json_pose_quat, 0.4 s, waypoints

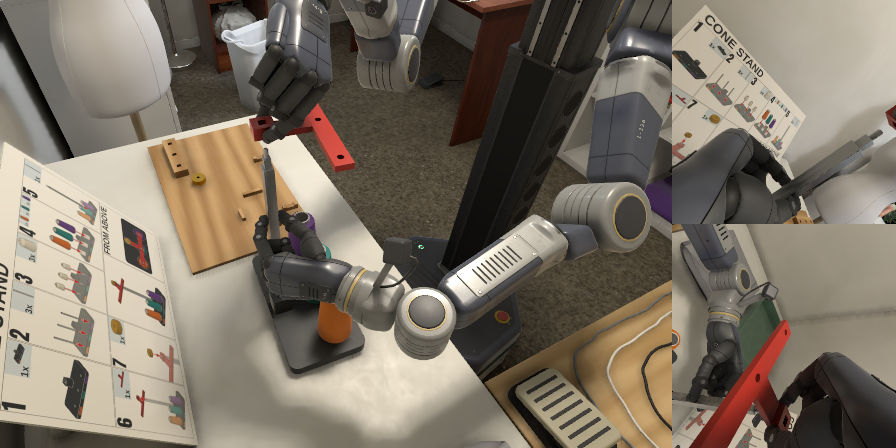R 634 60 375, 58 -16 -80, 27 96 0, 9, tips 17 29 124, 15 62 125, 7 45 63, -10 43 56, -22 42 51. L 643 69 230, -25 -97 0, -97 25 0, 1, tips 16 -36 124, 16 -58 125, 7 -45 63, -10 -43 56, -22 -42 51. Base. Camera 843 442 663, -44 -53 -72, -79 61 3
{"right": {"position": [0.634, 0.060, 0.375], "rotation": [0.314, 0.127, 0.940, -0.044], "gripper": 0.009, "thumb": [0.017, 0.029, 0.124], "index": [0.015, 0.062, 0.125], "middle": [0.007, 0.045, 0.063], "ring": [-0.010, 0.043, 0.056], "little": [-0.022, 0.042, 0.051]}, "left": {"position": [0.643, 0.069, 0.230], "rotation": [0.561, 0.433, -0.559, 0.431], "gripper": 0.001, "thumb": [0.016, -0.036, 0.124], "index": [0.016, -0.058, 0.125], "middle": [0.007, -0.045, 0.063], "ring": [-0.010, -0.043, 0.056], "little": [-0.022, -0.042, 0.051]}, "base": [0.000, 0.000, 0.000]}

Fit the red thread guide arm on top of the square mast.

{"right": {"position": [0.636, 0.066, 0.372], "rotation": [0.316, 0.127, 0.940, -0.041], "gripper": 0.000, "thumb": [0.018, 0.051, 0.117], "index": [0.019, 0.040, 0.117], "ring": [-0.010, 0.044, 0.055]}, "left": {"position": [0.643, 0.069, 0.226], "rotation": [0.560, 0.436, -0.559, 0.428], "gripper": 0.000, "thumb": [0.015, -0.065, 0.110], "index": [0.022, -0.030, 0.110], "ring": [-0.010, -0.042, 0.056], "little": [-0.021, -0.042, 0.051]}}
